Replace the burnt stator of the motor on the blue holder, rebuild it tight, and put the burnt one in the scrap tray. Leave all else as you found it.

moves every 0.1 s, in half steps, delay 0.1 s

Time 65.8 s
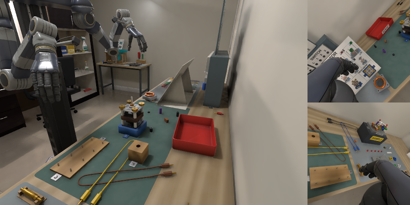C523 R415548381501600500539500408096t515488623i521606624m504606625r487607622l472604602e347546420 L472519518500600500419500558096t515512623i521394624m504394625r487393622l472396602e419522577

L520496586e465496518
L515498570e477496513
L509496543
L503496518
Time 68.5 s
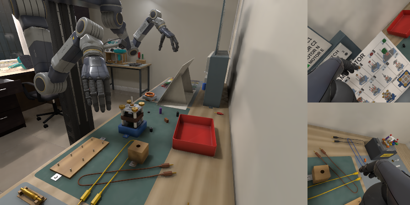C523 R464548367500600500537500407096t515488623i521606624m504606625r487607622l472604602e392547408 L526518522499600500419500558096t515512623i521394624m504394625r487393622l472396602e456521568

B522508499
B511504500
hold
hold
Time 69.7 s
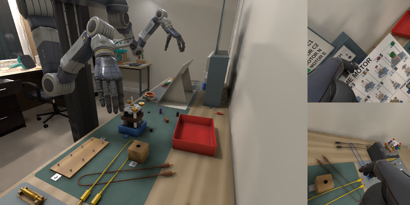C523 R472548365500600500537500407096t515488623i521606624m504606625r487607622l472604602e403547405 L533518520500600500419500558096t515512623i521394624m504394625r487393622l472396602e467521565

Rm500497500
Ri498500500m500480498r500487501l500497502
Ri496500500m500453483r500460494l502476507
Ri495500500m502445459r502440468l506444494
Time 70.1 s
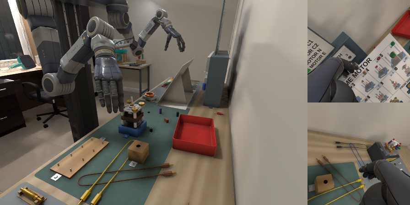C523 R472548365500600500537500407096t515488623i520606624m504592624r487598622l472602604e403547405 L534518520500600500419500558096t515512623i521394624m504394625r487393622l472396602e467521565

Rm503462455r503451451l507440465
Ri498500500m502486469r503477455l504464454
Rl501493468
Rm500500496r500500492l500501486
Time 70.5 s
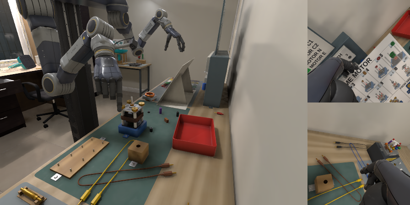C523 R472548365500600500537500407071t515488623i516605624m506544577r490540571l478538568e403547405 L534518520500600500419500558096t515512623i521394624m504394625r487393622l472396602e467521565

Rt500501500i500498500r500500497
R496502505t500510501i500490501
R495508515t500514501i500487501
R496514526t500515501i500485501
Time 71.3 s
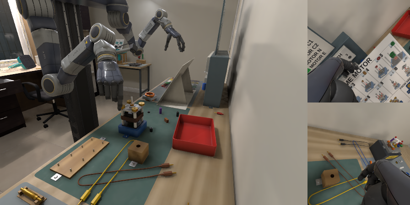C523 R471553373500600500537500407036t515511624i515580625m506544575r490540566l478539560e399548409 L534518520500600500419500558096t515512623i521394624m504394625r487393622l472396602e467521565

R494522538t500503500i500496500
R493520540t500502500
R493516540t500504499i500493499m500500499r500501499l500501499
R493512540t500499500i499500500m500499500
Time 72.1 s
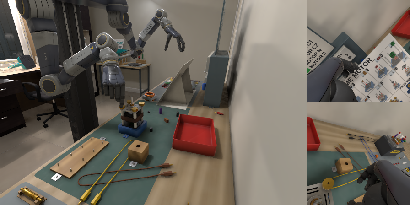C523 R469559392500600500537499407025t515519624i515575625m506543575r490541566l478539559e392550417 L534518520500600500419500558096t515512623i521394624m504394625r487393622l472396602e467521565

R495502542
R494510538i500499500
R493520534
R495526523
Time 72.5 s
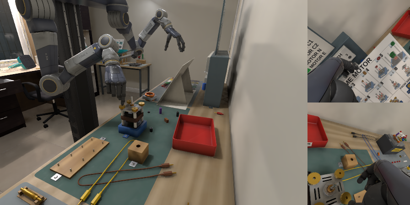C523 R468561400500600500537500407025t515519624i515575625m506544574r490541566l478539559e391550418 L534518520500600500419500558096t515512623i521394624m504394625r487393622l472396602e467521565

R496526511
R497524503
R498520499
R498512499
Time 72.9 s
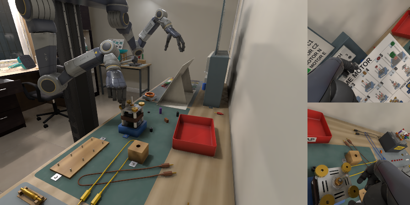C523 R468566402500600500537500407025t515519624i515574625m506544574r490541566l478539559e388551420 L534518520500600500419500558096t515512623i521394624m504394625r487393622l472396602e467521565

hold
hold
R496500499500530500500t500501500i500498500
R496500499500558500500t500504500i500495500
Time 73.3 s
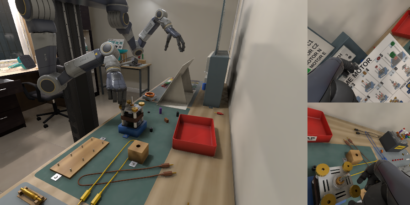C523 R468568402500600500535500406025t515519624i515574625m506544574r490541566l478539559e387551420 L534518520500600500419500558096t515512623i521394624m504394625r487393622l472396602e467521565

R500498500500550500500
R500498500500530500500t500504500i500495500
R496498499500522500500t500503500i500495500e520498504
R496498499501520498500t500503500i500495500e516500522
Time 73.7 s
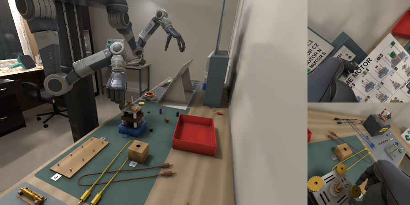C523 R468568402500600499503499400018t515523624i515569625m506544574r490541566l478539559e397550416 L534518520500600500419500558096t515512623i521394624m504394625r487393622l472396602e467521565

R498498499501518498500t499503500i500495500e516500537
R498498499500518500500t499503500i500495500e515498545
R498500499499520502500t500504500i501495500e516496547
R496500499500524500500t500504500i500500499e519494552
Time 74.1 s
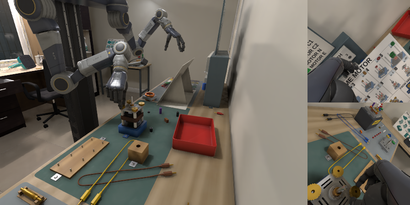C523 R468567402501600500488500401012t515527624i515564626m506544574r490541566l478539559e400549423 L533518520500600500419500558096t515512623i521394624m504394625r487393622l472396602e467521565

R496500499500528500500t500504500i500500499e523492560
R496500501500534500500t501505499i501491498m500500499r500500499e530486564
R496502501500536500500t502513497i502483496m500500497r500500497l501500498e533480561
R496502501500530500500t502511497i502484496e528480549
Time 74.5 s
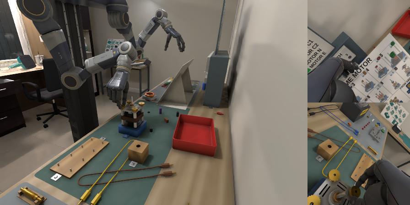C523 R468567402501600500466500406010t514529624i515563626m506544574r490541566l478539559e404548435 L534518520500600500419500558096t515512623i521394624m504394625r487393622l472396602e467521565

R497506501500518500500t503513496i503483495m500500497r500500497l501500497
Rt503516495i503482493m500500497r500500497e507494517
R497506501502500501500t503517494i503479492m500500497l500500498
R497506501502498501500t503519494i503478492m500500497r500500497l500500498e499498510
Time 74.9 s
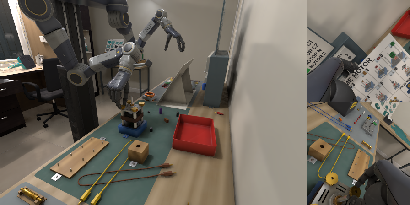C523 R468568402500600499456500410009t515529624i515562625m507544569r490540562l479540556e408545443 L533518520500600500419500558096t515512623i521394624m504394625r487393622l472396602e467521565

Ri504478492m500500497l500500498e501498511
R499504502500484500500m500500497r500500497l500501498e486502510
R497504501500446500500m500500497l500501498e449516490
R497504501502412501500
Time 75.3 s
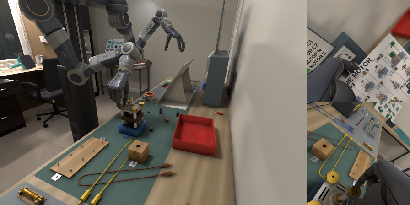C523 R468568402500600499465499406009t515530624i516562626m507544566r491540559l479540553e407544445 L534518520500600500419500558096t515512623i521394624m504394625r487393622l472396602e467521565

R498504499502398501500m500500497r499501498l500501498
R500504500501396498500
R499504502501396498500
R497504501502394501500t499519494m500501499r500502499
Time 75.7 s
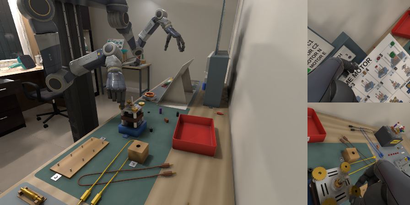C523 R468568402500600500537499407009t517530624i516562626m507544563r490541557l478541551e389550431 L533518520500600500419500558096t515512623i521394624m504394625r487393622l472396602e467521565

R497504501502394501500
R497504503500398500500
R495504503501404498500
R495504503503414499500e484496491
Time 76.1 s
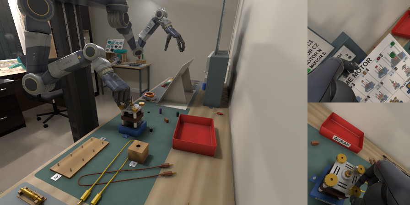C523 R468568402500600500591500458009t516530624i516562626m507545562r490543556l478541551e374549417 L534518520500600500419500558096t515512623i521394624m504394625r487393622l472396602e467521565

R496502501501446498500
hold
R496504501500494500500
hold
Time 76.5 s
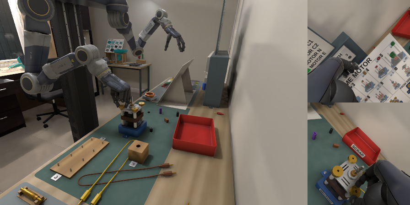C523 R468568402501600500599499489009t516530624i516562626m507545562r490543556l478541551e373549416 L534518520500600500419500558096t515512623i521394624m504394625r487393622l472396602e467521565

hold
R498500499500500500500
hold
hold
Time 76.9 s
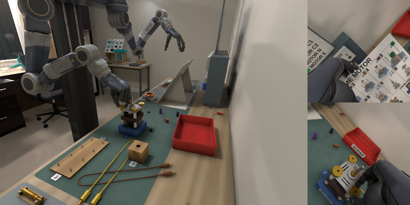C523 R468568402501600500599499489009t516529624i516561626m507545562r490543556l478541551e373549417 L533518520500600500419500558096t515512623i521394624m504394625r487393622l472396602e467521565

hold
R498500499
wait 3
Rt500518494i503480492
R496502501t500509498i501490497
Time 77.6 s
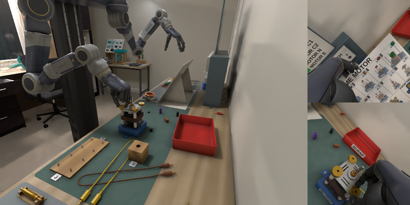C523 R468568402500600500599500489009t516529624i516561626m507545562r490543556l478541551e374549417 L534518520500600500419500558096t515512623i521394624m504394625r487393622l472396602e467521565

R496504501502506501500t500499500i501500500
R494506500502536501500t500498500i500501500
R496504501500570500500t500497500i500502500
R496500501500588500500t501496500i500503500
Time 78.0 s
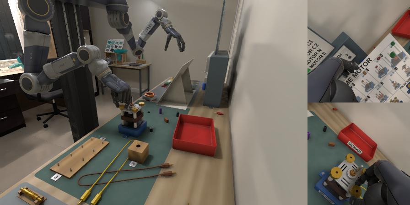C523 R468568402500600501596500471013t515527624i516564626m507545562r490543556l478541551e372549416 L534518520500600500419500558096t515512623i521394624m504394625r487393622l472396602e467521565

R496500499500594500500t500492500i500509499m500499503r500499502l500499501
R498500499500596500500t500494500i500511499m500498507r500499504l500499503
R500498500500592500500t499496500i499510499m500498508r500497505l501497504
R502498492500562500500i499503500m500499507r500499506l501499505
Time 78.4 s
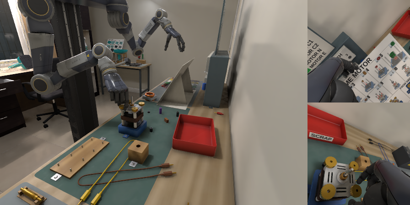C523 R468568402501600501548500412025t516520624i515576625m507543569r490541560l478540554e383550425 L534518520500600500419500558096t515512623i521394624m504394625r487393622l472396602e467521565

R504498480499526502500i500499500m499500505r500500504
R495498471r500501503l500500503
R483500469r500500502
R486500464i500499500l500500502
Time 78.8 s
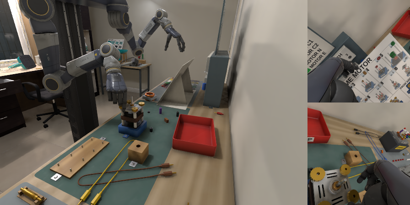C523 R468568398500600500537500407029t515515624i515575625m506543573r490541564l479539558e387550428 L534518520500600500419500558096t515512623i521394624m504394625r487393622l472396602e467521565

R501500465t500506500r500499501
R519498473t501508500m500500501r500500501e526498525
R532498487t503508500r500500501e538496533
R534500507t504507500e533496529
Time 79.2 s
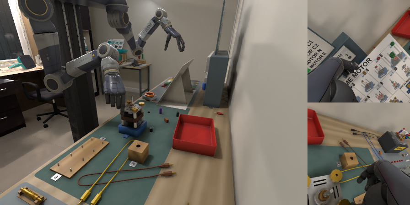C523 R469568392500600500537500407026t511518624i515575625m506543574r490540566l478539559e389550430 L533518520500600500419500558096t515512623i521394624m504394625r487393622l472396602e467521565

R528500524t506503500
R512500535
R494500538t505495501
R478500529t503492501
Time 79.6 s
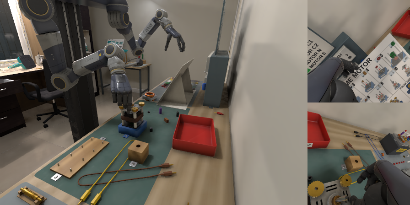C523 R474568396500600500537500407015t517529623i515575625m506543574r490540566l478539559e394549434 L534518520500600500419500558096t515512623i521394624m504394625r487393622l472396602e467521565

R465500516t499489501
R463500497t495488501
R467502479t491491501
R481502467t490497500
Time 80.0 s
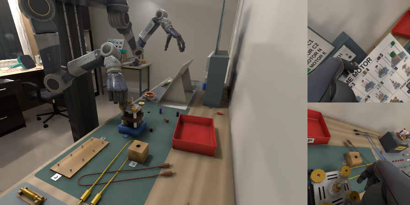C523 R469568398500600500537500407029t522515625i515575625m506543574r490540566l478539559e388550429 L534518521500600500419500558096t515512623i521394624m504394625r487393622l472396602e467521565

R500500462t491503500
R517500472t495507499
R530500486t499509500
R532498506t503508500
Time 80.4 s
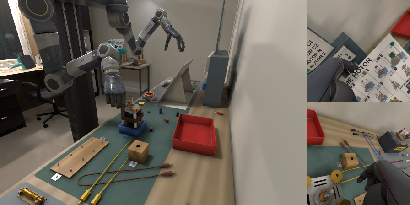C523 R469568392500600500537500407029t509514624i515575625m506543574r490540566l478539559e389550430 L533518520500600500419500558096t515512623i521394624m504394625r487393622l472396602e467521565

R527498521t506506500
R514498536t510503501
R495500541t510497501
R479502533t508491502
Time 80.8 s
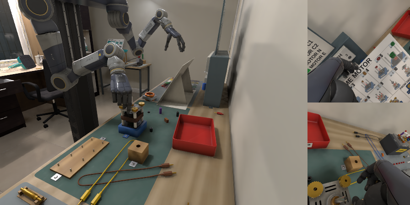C523 R474568396500600500537500407013t513531622i515575625m506543574r490540566l478539559e394549434 L534518520500600500419500558096t515512623i521394624m504394625r487393622l472396602e467521565

R464502520t503485502
R461500498t497484502
R465500478t493487501
R479500466500500500500t491494500
